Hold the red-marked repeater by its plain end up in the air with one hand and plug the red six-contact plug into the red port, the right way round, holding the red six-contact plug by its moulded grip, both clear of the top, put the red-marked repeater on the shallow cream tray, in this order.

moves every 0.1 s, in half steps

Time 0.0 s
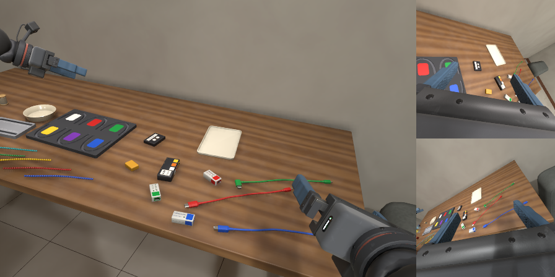C531 R549567331509531595592534480110e508628188 L411573463579547540558465427110e261613429

R496496499 L496498499
L498498500e495486505
Le481464510
L496496499e472448512
Le475446510
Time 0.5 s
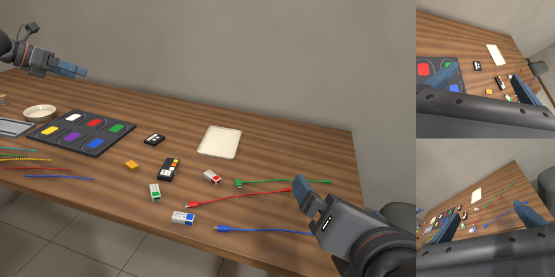C531 R549567331509531595592534480110e508629188 L411573463579547541559465427110e257606430

Le477448509
Le477444509
Le477442509
R498496500 Le484456506
hold
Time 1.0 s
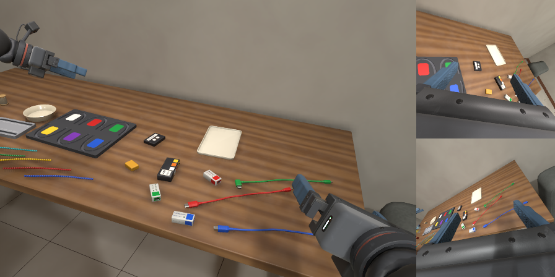C531 R549567331509531595592534480110e508628188 L411573463579547541559465427110e250592432

hold
hold
R494500509499498498500 L503500495
R487506519497494497500 L514502487500502502500
R480514540493488494500 L527508476501504506500
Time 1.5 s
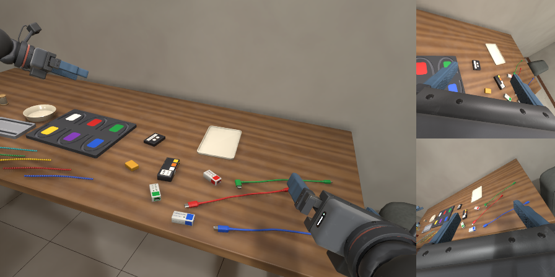C531 R548569334507533594593533482110e510627188 L413574461578548540558466426110e251592433

R473522559490482489500 L539514466502506509500
R467526574486478488500 L554520458501508511500
R462528577484476488500 L559522453501510513500
R461528581485476486500 L560520449501510515500
R462528579486476488460 L559522446502510515460
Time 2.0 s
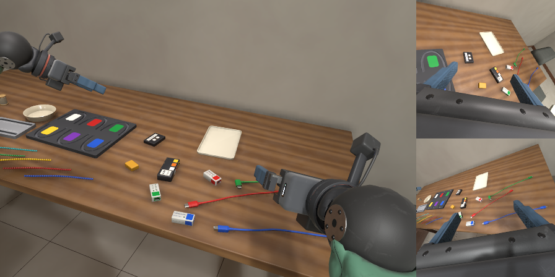C531 R540577355492545589598521499110e523609193 L429580449575556534556473421110e267593439

R468522564488480489460e557388527 L548520456501510513460
R474518547492484492460e544398521 L537514468500508510460
R476514539493486494460e538404522 L528512472500506508460
R479514536493488494470e535406525 L528510472502506507460
R485512529495492495500e526440529 L524510479501504506470
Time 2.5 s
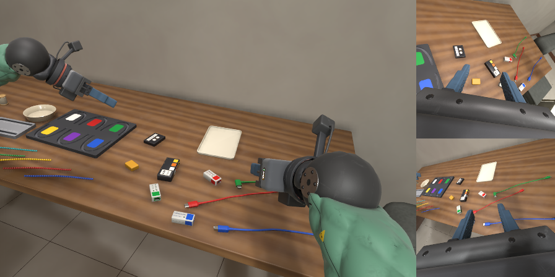C531 R534583368483553583598514511048e535584199 L439585441572563530552479417053e281593442

R488510522495492495500e517490531 L519508482501504506500
R487508517497492495500e510536542 L516506483501504504500
R487508519497492497500e508562551 L516508483501504504500
R486510521497494497500e505574555 L516508485
R486508523495494495500e504576561 L516508485499502504500
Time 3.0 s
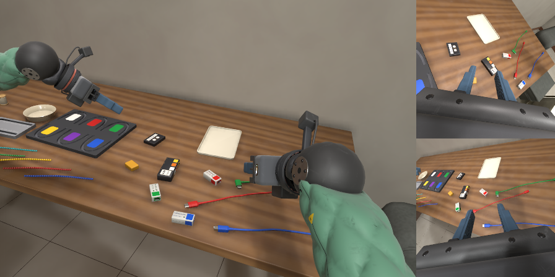C531 R531587374480556580598511517048e537589208 L444588437570566528551482416040e288593444

R485510529495492495500e504574569 L519510480501504506500
R479522544491486494500e507572588 L532518471502508509500
R473532557490482491500e507568605 L545526462501508511500
R471538569488480489500 L552532455501510515500
R465544574486478488500 L557538452500512516500
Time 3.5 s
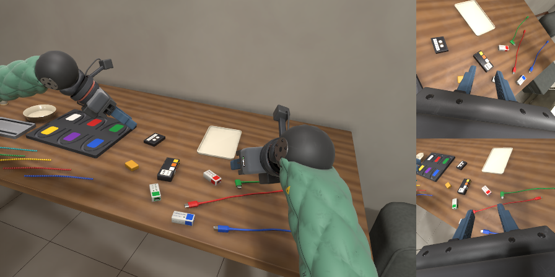C531 R525595389473565571595506531048e539605230 L456595428565573524546488412040e302593445

R462550579485476486500 L560542447502512515500
R464552580485476486500 L560544447502512515500
R466554578485476486500 L560544447502510515500
R464556578485476486500 L560548447502510517500
R466558578486476488500 L560550447500512516500
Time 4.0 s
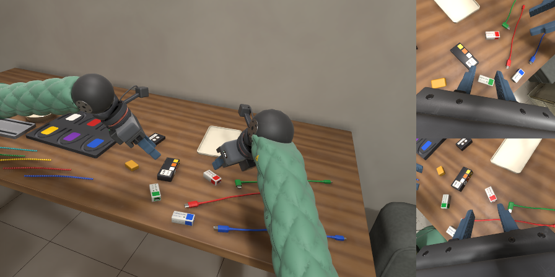C531 R516611411467578553586501552048e537614262 L473609414555581519538495408040e325593444

R467556576486476488500 L560550449501512515500
R467554574487478486500 L555546452501510513500
R472546565487480486500 L547538460502506509500e569518478
R477534550490484491500 L534524469501504506500
R484520533493490494500 L520516478501504504500
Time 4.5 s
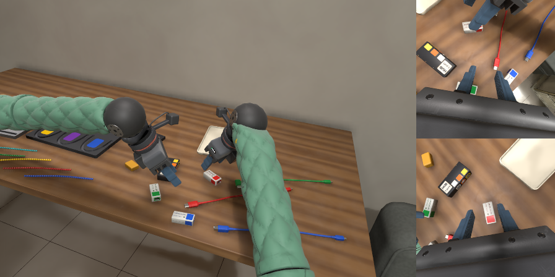C531 R510624429466586538574501567048e532616287 L486620404548587515532499405040e344596439

R493506513 L509504490
R495500503 L501500494
hold
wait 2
R498496500
hold
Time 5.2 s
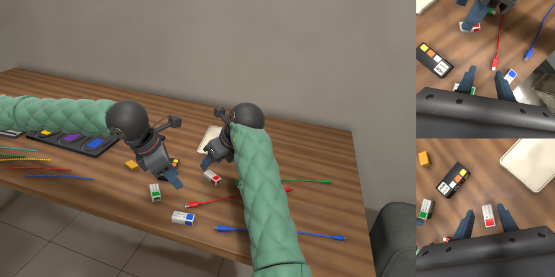C531 R509625430466587537574500567048e532616289 L487621403548587515531500405040e345596439

R496492499 L496494499
hold
L496494499
hold
hold
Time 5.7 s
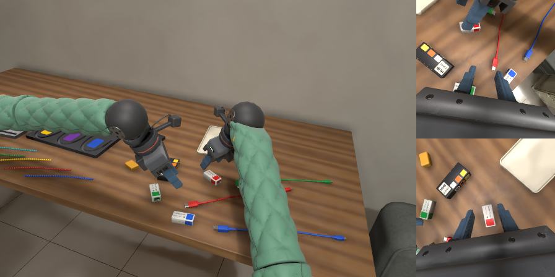C531 R509625430466587537574500567048e532616290 L487620403548587515531500405040e345596439

R496512501
R493530504
R490544508
R489546510500498498500
R492534506
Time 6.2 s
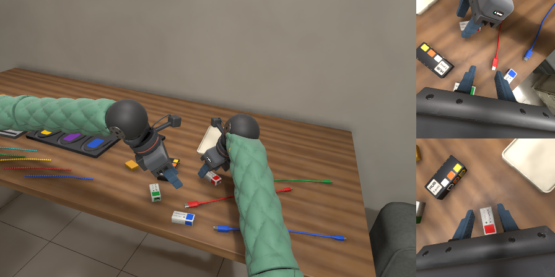C531 R507635432466587537573500568048e530619290 L487620403548587515531500405040e345596439

R495516503
R496504501
hold
hold
R498496500500500500460
R498496500500500500460
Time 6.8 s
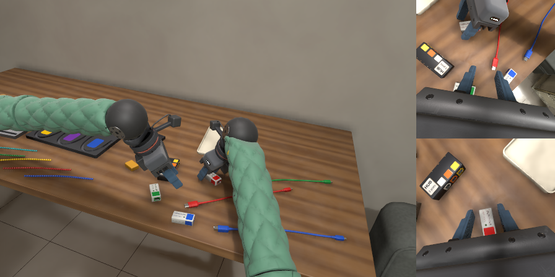C531 R507636432466587537573500568048e529620290 L487620403548587515531500405040e345596439

R498496500500500500460
R496496499500500500469
hold
hold
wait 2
R498486500 L499498498
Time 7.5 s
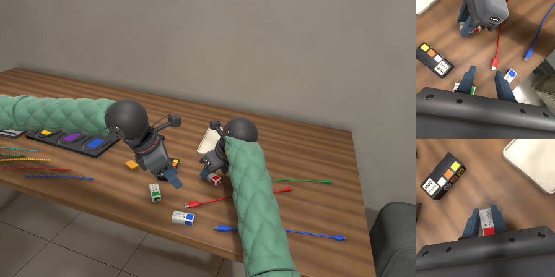C531 R507636432466587537573500568024e529620290 L487620403548587515531500405040e345596439

R498474500 L501498496
R498454500500502500500 L505500495
R498440500497504503500e498488526 L510502494
R500438500492506508500 L512506493
R498450501486508513500 L515508491
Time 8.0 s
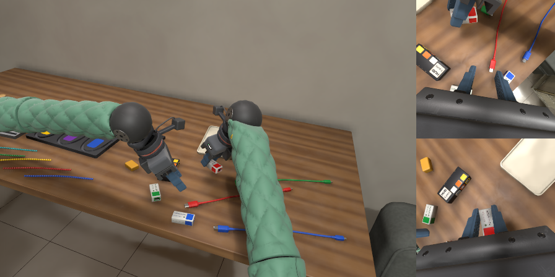C531 R507624432464587534576506565024e530617293 L490622402548587515531500405040e348596438

R499460506482512516500 L519510490
R501468506481514520500 L521510489
R499476506483512518500 L516508492
R499478504486510513500 L512506493
R499480504487510509500 L508502494
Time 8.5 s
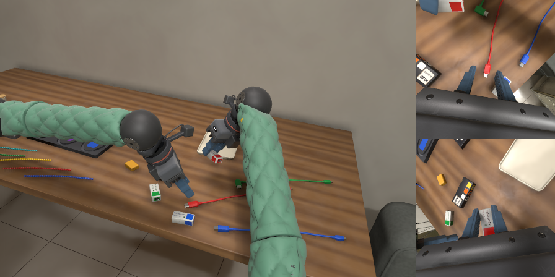C531 R508618434454585526579526555024e529613300 L495625400547587515531500405040e353597436

R500482502489510512500 L506500493
R499480504486510515500 L507502496
R499480504484512515500 L509504496
R497484505487510511500 L507502496
R498488501492506508500
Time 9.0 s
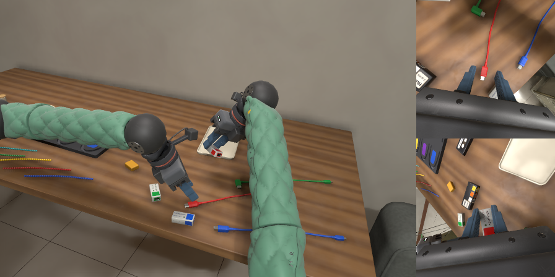C531 R508614435446582520580542542024e528611305 L497626399548587515531500405040e355598435

L499496498
hold
hold
L502510500
L508526502
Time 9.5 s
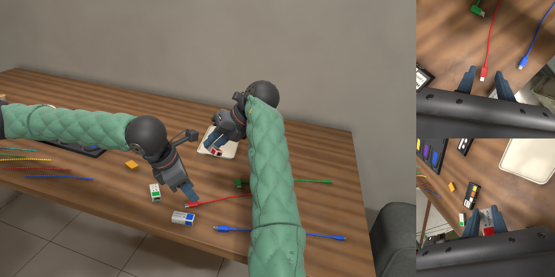C531 R508613435445581520580544542024e528611306 L498627399548587515531500405040e355598435

L510540500
L510542502
L506532501
L502514500
hold
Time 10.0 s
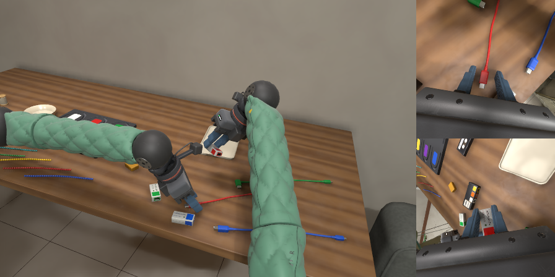C531 R508613435445581520580544542024e528611306 L500637399548587515531500405040e356603433

L498498500
L498496500500500500460
hold
hold
hold
hold
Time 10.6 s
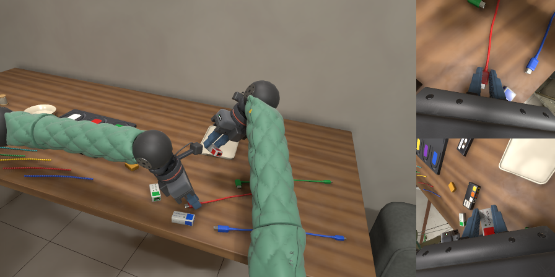C531 R508613435445581520580544542024e528611306 L501637400547587515531500405015e356603433

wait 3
R496494499 L496486499
R496492501500502502500 L496472499
R496490501498502501500 L498452500505502497500
R496490501498500501500 L500438502510504494500
R493486502498502501500 L501440506517506490500e502478507
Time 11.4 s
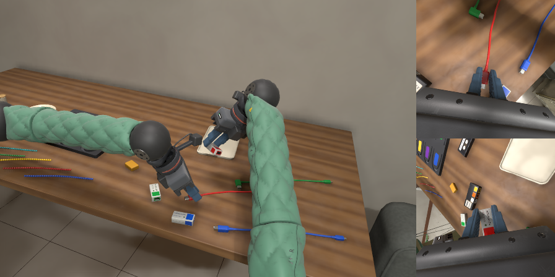C531 R508612435445581519580545541024e528611306 L501628400549585518530503405015e356598434

R491484504497502503500 L502450509524506485500e494488507
R491480504495502505500 L501462511531508483500
R490480506495502505500 L503470513531508481500
R493482504495504505500 L501474511525508483500
R493484502 L500482508519506488500
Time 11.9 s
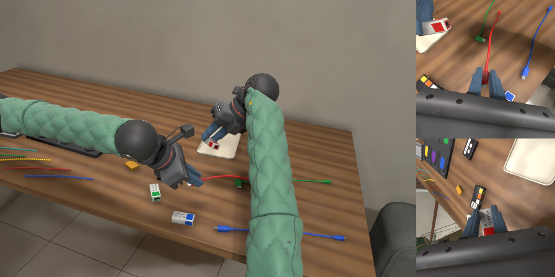C531 R506609437442579517579550536024e527609310 L502619403563571533525522406015e353594437

R496488501 L499486504
L498494500
hold
hold
R496490501498502501500 L499490504507502496500
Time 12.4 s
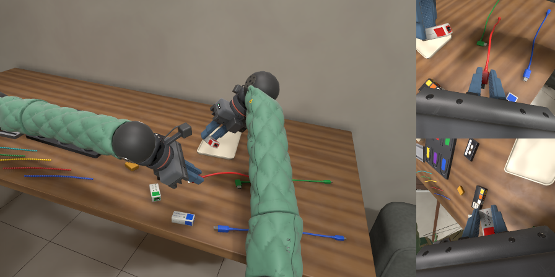C531 R506608437441579517579550536024e527609310 L502618404565568535524526406015e353593437

R493484502495502503500 L500480508515504491500
R488476505495502505500 L499468512522508487500
R485472509494504507500 L501460515529510482500
R485470511492506508500e495480528 L502456517531510481500
R487470509492506508500e502468523 L502456519531510481500
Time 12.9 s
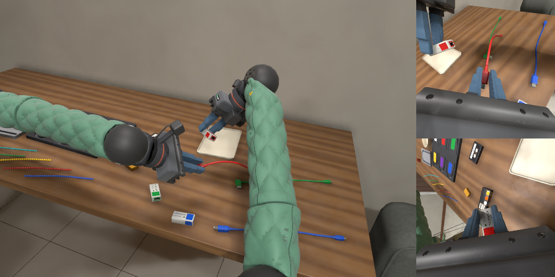C531 R503602439438577514577556530024e527606314 L503610407575551543522542412015e349590439

R489466510492504506500e499470522 L502454517534510480500
R487466509492504506500 L501454515532510479500
R485466509492504506500 L500456516531510481500
R485468509494504509500 L500456518531510481500
R487468509494506509500 L501454515531508481500
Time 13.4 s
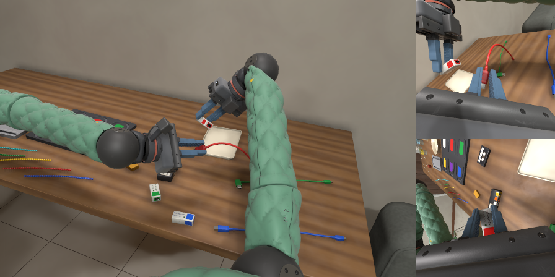C531 R501594442433573512574564523024e526600318 L503599412585523547524563426015e343588441

R487468509492506506500 L501454515531508481500
R487468509492504506500e496472526 L501454515531510481500
R485468509492504506500e501464521 L499454514532510479500
R487468509492506506500e497472522 L499454512532510479500
R487468509492506508500e489482528 L499454512533510481500
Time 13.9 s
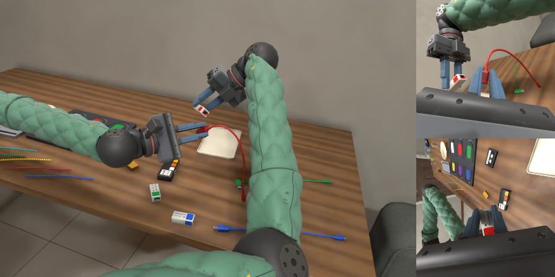C531 R498587445429570510570570514024e527594322 L504587416591494542531578445015e339590442

R485468509492504508500 L497458512531510481500
R485468509494504507500 L497458512531510481500
R487470509494504507500 L497456512531510481500
R487470509492504506500 L497452512532510479500
R488472507492504506500 L496456509531510481500
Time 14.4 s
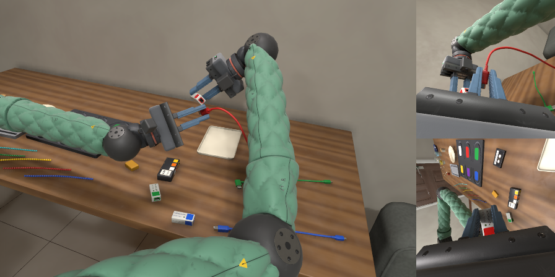C531 R495579447425565508566575506024e525591326 L504576420591468528540585466015e334593442

R488472507494504507500 L496460509531510481500
R490476506495504505500 L496460507532510479500
R491480504495504505500 L495468505532510479500
R491482502 L495472503533510481500
R494484501497502503500 L494476501531510483500
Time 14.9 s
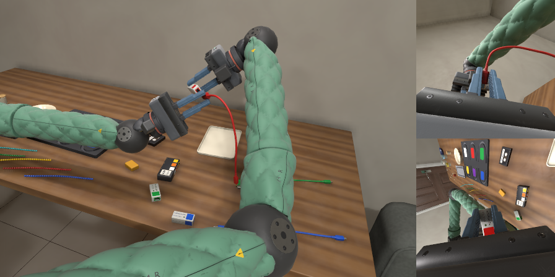C531 R493574449422562507562578501024e524589329 L504568422585448507553584488015e333600441

R495484495 L494480501527508484500
R499488489498500501500 L493486502522508485500
R501490488 L493490504515506491500
R500492492 L492496508
L491498510502500499500
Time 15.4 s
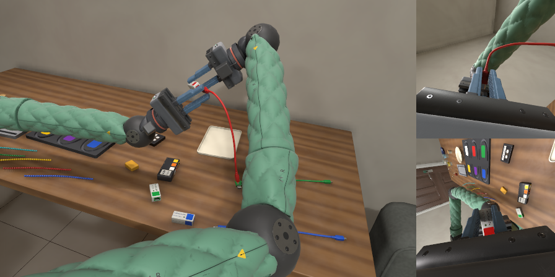C531 R494572447421561507561579499024e524588328 L503565423580440493560580498015e333595442

R497496497 L494498507
hold
R499496498
hold
hold
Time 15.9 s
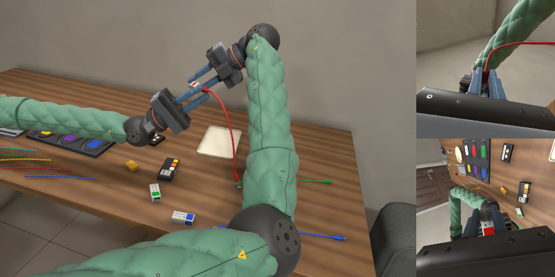C531 R494572447421561506561579499024e524588328 L503566424579440493561580499015e333595442

hold
hold
hold
R494496499
hold
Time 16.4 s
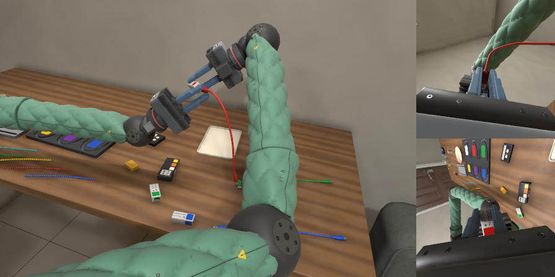C531 R493572447421561506561579499024e524588328 L503566424579440493561580499015e333595442

R496496499500502500500
hold
R498498500500500500500
hold
R496496499
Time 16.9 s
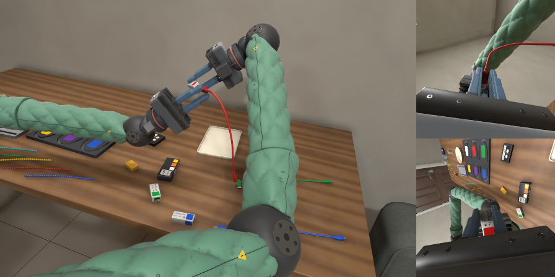C531 R493572447421561507561579499024e524589328 L503566424579440493561580499015e333595442

hold
hold
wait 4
L496496501
L493496502
L490498506
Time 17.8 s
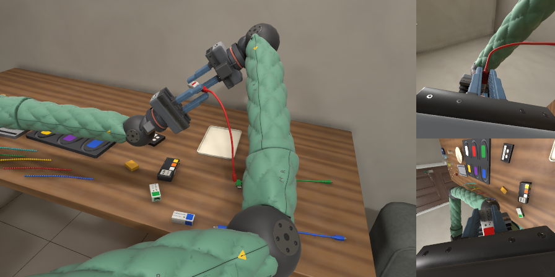C531 R493572447421561507561579499024e524588328 L502566425579440493561580499015e333595442

L489498510502500500500
L491500512
L493500513
L493500511
L493498511
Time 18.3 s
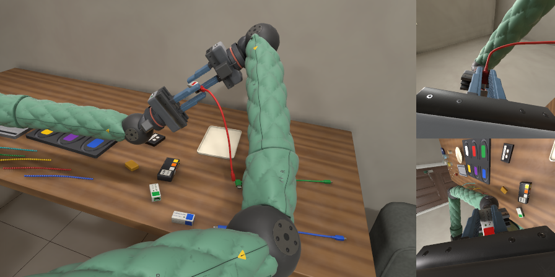C531 R493572447421561507561579499024e525588328 L501567428580440492560580499015e331593443

L491500510e508490502
L491500512e508490502
L493500513e506498499
L492500515
L489500518
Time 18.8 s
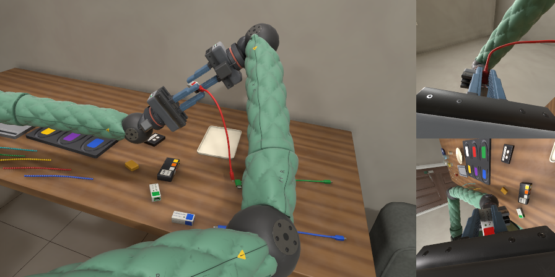C531 R493572448421561507561579499024e524589328 L500567430579440491560580499015e330591444

L489500520
L491500518498498500500
L492500515
hold
hold
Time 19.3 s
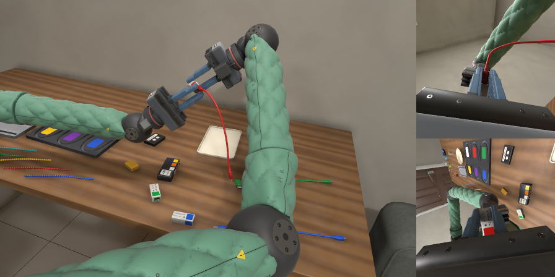C531 R493572448421561508561579499024e524589328 L499568431579440490560580499015e329590444

L493498513
hold
hold
L497496505
L498494500
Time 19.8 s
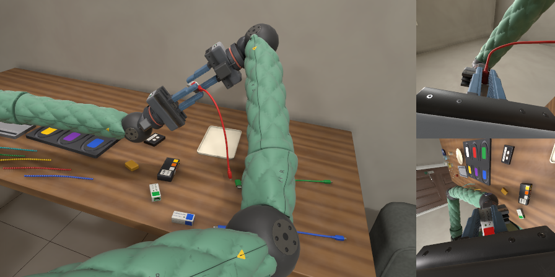C531 R493572448421561508561579499024e524589328 L499568431579440490560580499015e329591444

L499494494
L500492490
hold
L498494493
hold
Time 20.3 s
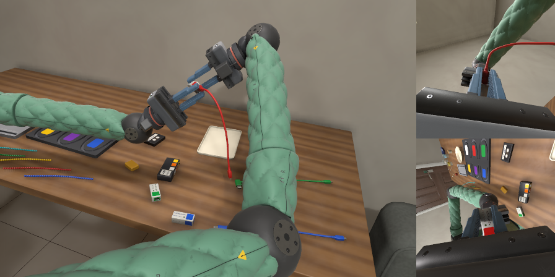C531 R493572447421561506561579498024e525588328 L500567430580440492560580499015e330592444

hold
L497496497500500498535
L496498499
L494498501
L492500500
L481508493
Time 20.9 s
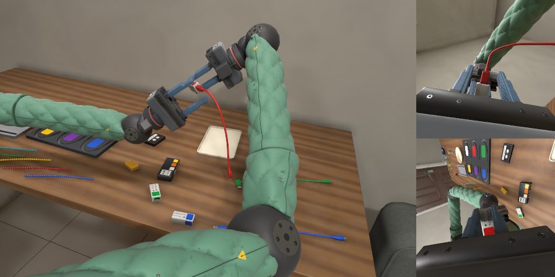C531 R493572447421561507561579499024e525589328 L499567430579439492561579499050e330592444

L470518488501500502500
R498498500 L459522484500498508500
R500500502501502496500 L453520482497496514500
R505512512503506488500 L457512483497492520500e450510502
R511524521505510481500 L463504485496490526500e454502503
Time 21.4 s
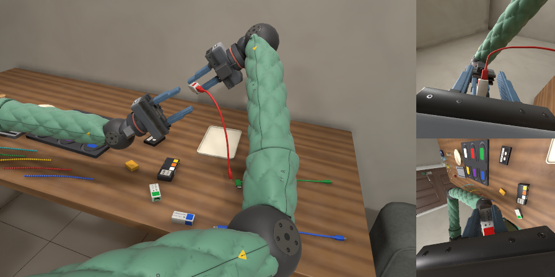C531 R494574448423564509564577498024e525588327 L490573427585448496552585500050e317596444

R519538533506512475500 L462500480495490528500
R526548544510516469500 L458500477495492530500
R529554548510518467500 L460496480497492530500
R533558551509518465500 L466498481497492530500
R533560551509516465500 L475498486496492524500
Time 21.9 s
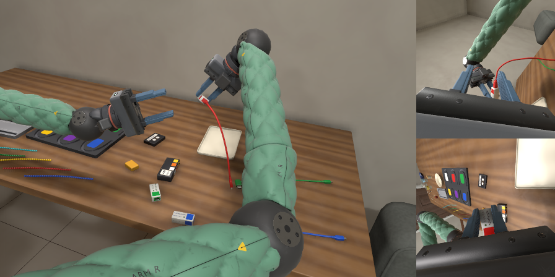C531 R502587460445580523581558493024e525586328 L480574422596472505528596499050e305581448

R533558551511516466500 L480500491498494518500
R533556551511518466500 L487500495499496512500
R533554551511518466500 L492498498499498506500
R535556552511518466500
R535556552511518466500
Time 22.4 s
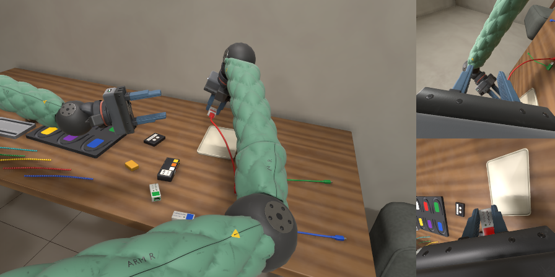C531 R510602473473589536593534485024e523585331 L477574421598481509519598498050e303569449

R533554549511518466500
R532556547511518466500
R529560542510516467500
R526564537508516469500
R520562526506512477500
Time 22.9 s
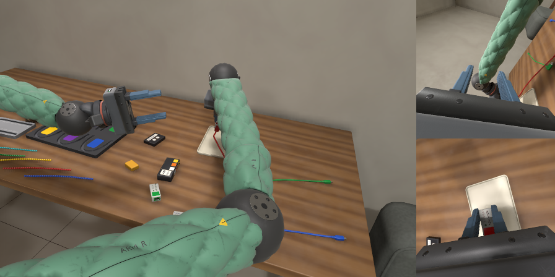C531 R520621487509589545595505471024e519587336 L477574421598482509519598498050e303569449

R511554515506508485500
R503534505504504493500
R498518500
R499506498
hold
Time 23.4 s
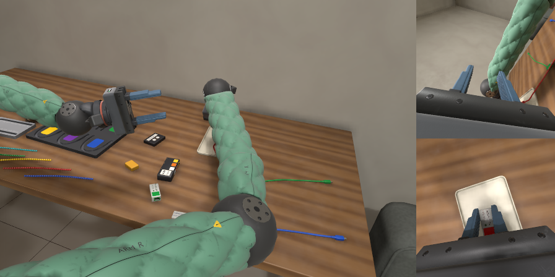C531 R521630489517587547594499467024e518591336 L477574421598482509519598498050e303569449

hold
hold
hold
L499496496
R500494498
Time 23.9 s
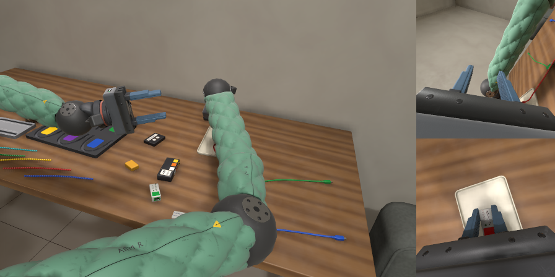C531 R521630489517587547594500467024e518591336 L477574421598482509519598498050e303569449

L501496496
R500496498
L499496498
hold
R499500498
